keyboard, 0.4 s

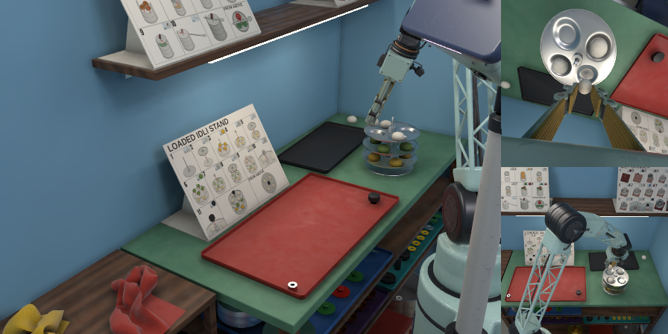R 404 697 1837, -31 94 15, -41 1 -91, 36. Camera 1715, -1 43 90, 100 2 0

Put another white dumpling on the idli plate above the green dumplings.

> d10 f6 s6 q1 x1
